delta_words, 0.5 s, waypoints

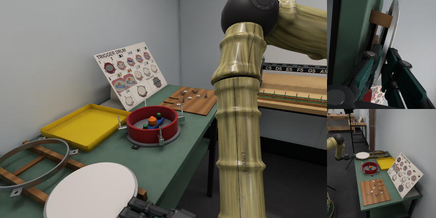R -89 391 289, -88 0 48, 0 -100 0, 12. Base. Camera 417, -3 44 90, 100 6 0

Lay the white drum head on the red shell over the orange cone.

R left 2 down 1 away 1 tipaway 0 close 12 B500500500
